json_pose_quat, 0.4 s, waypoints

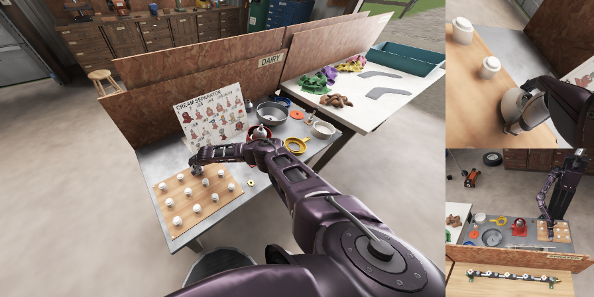R 558 -24 15, -8 -4 -100, 86 50 -9, 65, tips 13 2 105, 20 75 105, 5 86 105, -8 33 52, -17 33 47. Base. Head -18 50. Camera 125 -25 680, 61 -20 -77, -31 -95 0
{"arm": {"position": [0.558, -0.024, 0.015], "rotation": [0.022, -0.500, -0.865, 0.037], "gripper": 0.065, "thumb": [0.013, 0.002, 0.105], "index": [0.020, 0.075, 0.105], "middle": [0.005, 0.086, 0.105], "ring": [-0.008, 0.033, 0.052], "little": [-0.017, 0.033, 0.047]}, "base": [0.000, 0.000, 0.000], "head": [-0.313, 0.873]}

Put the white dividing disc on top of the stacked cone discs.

{"arm": {"position": [0.558, -0.024, 0.023], "rotation": [0.023, -0.495, -0.868, 0.040], "gripper": 0.047, "thumb": [0.013, 0.009, 0.106], "index": [0.019, 0.070, 0.106], "middle": [0.005, 0.076, 0.105], "ring": [-0.008, 0.033, 0.049], "little": [-0.018, 0.034, 0.043]}}
